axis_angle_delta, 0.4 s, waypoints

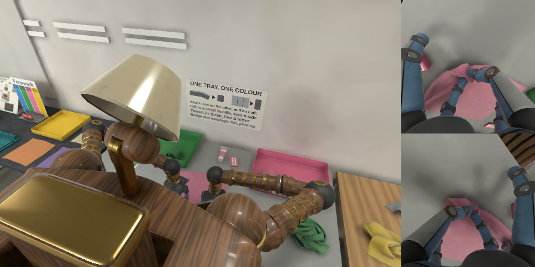R 459 -84 853, 0 0 -100, 5 100 0, 2, tips 0 0 176, 115 0 177, -1 22 176, -115 0 177. L 480 126 848, 13 0 -99, -2 100 0, 6, tips 0 11 178, 115 0 177, 0 -14 179, -128 0 172. Base. Camera -243 -282 1908, 75 29 -60, 35 -94 -1

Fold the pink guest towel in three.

right position: -0.3 0.2 -0.2; rotation: -0.48 0.88 -0.04 0.3; gripper: 0.0; thumb: 0.0 1.1 -0.8; index: 0.0 0.0 0.0; middle: 0.1 -1.6 -0.9; ring: 0.0 0.0 0.0
left position: -0.5 0.3 -0.3; rotation: 0.41 -0.28 -0.87 0.5; gripper: 0.0; thumb: 0.0 -1.3 -0.8; index: 0.0 0.0 0.0; middle: 0.0 2.3 -1.4; ring: -0.1 0.0 0.0
base: 0.0 0.0 0.0
